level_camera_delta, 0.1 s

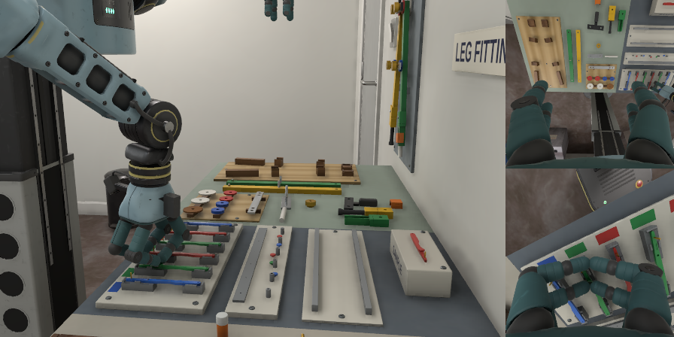R -160 306 680, -7 100 4, 54 0 84, 0, tips 19 -7 108, 19 7 108, -19 8 109, -19 -8 109. L 59 -93 1083, 0 100 0, -13 0 -99, 112, tips 19 66 131, 19 -66 131, -19 -66 131, -19 66 131. Base. Camera 316, 0 23 97, 100 1 0

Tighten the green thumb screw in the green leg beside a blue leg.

R509500508501571500500t500501500i500499499m500498498r500503498 B500500500
